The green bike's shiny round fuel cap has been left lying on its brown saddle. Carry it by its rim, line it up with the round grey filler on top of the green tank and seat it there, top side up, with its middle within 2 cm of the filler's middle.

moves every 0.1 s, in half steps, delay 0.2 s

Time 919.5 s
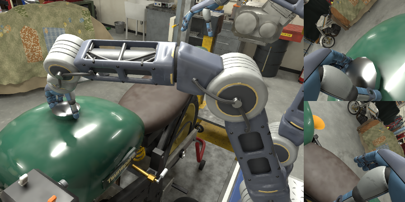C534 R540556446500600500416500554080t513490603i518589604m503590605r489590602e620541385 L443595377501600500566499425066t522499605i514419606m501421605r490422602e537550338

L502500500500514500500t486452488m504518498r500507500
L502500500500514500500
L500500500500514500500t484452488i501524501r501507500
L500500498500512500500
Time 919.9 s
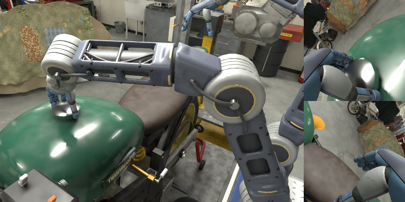C534 R540556446500600500416500554080t513490603i518589604m503590605r489590602e620541385 L444595377501600500561499421065t520498605i518420607m501421606r489423602e536551337

L500500498500512500500t483452487m505518498r502503500
L500500498500512500500
L502500498500512500500
L502500498500514500500
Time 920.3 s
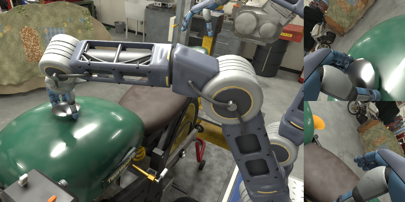C534 R540556446500600500416500554080t513490603i518589604m503590605r489590602e620541385 L444595377501600500558499419065t521498605i518421607m501421606r489424602e535551337

Li501523501r501505500
L500500498500512500500
hold
hold
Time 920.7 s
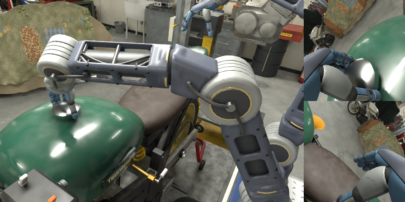C534 R540556446500600500416500554080t513490603i518589604m503590605r489590602e620541385 L444595377501600500556499417065t521498605i519421607m502421606r489423602e535552337

Lt490459492i500517501m503515498r501503500
L500498498t494487500i500506501m502505500r501501500
Lt500501500i500499500m500499500r500499500
L502496500t499503500i500497499m500497500r500497500
Lt498505500m500495500r500494500
L502492498t493510499i499495499m501490500r500487500
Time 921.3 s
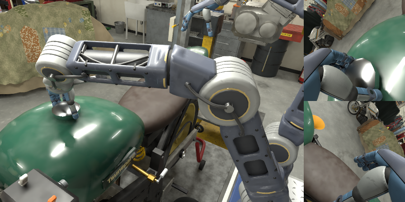C534 R540556446500600500416500554080t513490603i518589604m503590605r489590602e620541385 L444595377501600500555499416067t523500605i519419607m502420606r490423602e534552337

L504482497t491510498i499494499m501492500
L506470497t493506499i499495499
L511454494i500497499m501499499
L519440491t498500500i500498499
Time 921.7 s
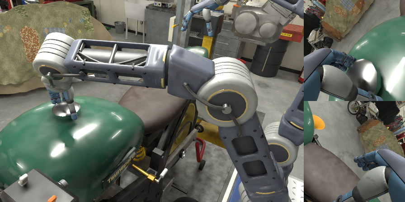C534 R540556446500600500416500554080t513490603i518589604m503590605r489590602e620541385 L444594377501600500553499415081t518509604i518414605m502411606r489412603e533552337

L538428485
L556424478t499499500
L571428474
L579440471
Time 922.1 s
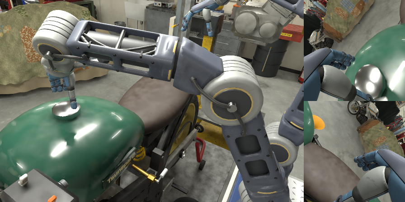C534 R540556446500600500416500554080t513490603i518589604m503590605r489590602e620541385 L448582375501600500552499415081t513511603i518411604m503411605r489410602e536551336

L577454472
L569468475
L554478479
L540484485
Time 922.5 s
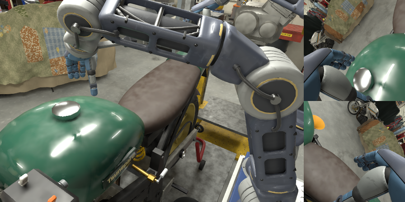C534 R540556446500600500416500554080t513490603i518589604m503590605r489590602e620541385 L463569370501600500552499415081t513510603i518411604m503410605r489410602e551545334

L523492491
hold
L502498498
hold
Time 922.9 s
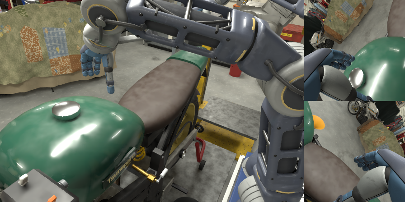C534 R540556446500600500416500554080t513490603i518589604m503590605r489590602e620541385 L472566367501600500552499415081t513510603i518411604m503410605r489410602e559543333

hold
hold
hold
hold
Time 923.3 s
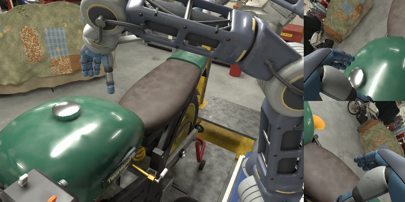C534 R540556446500600500416500554080t513490603i518589604m503590605r489590602e620541385 L472566367501600500552499415081t513510603i518411604m503410605r489410602e559543333

hold
hold
hold
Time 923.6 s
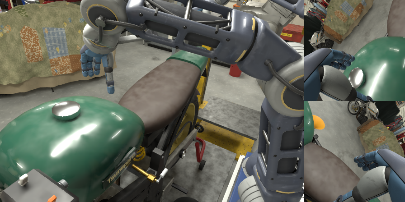C534 R540556446500600500416500554080t513490603i518589604m503590605r489590602e620541385 L472566367501600500552499415081t513510603i518411604m503410605r489410602e559543333

hold
hold
hold
hold
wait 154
done
